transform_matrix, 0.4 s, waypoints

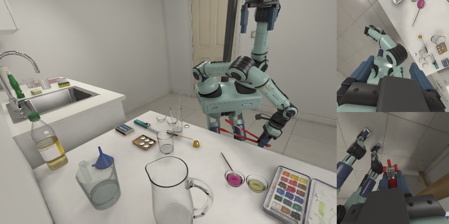R 286 67 679, -13 -35 -93, 94 -35 0, 22. L 295 -39 1252, 0 0 -100, 0 -100 0, 94. Camera 985 -413 1266, -90 -1 -43, 4 99 -10
right matrix: 0.329 0.936 -0.128 0.286 0.867 -0.353 -0.351 0.067 -0.374 0.004 -0.928 0.679; gripper: 0.022
left matrix: 1.000 0.001 0.000 0.295 0.001 -1.000 0.000 -0.039 0.000 0.000 -1.000 1.252; gripper: 0.094

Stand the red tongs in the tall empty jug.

right matrix: 0.444 0.891 -0.091 0.360 0.860 -0.453 -0.234 0.011 -0.250 0.026 -0.968 0.803; gripper: 0.000
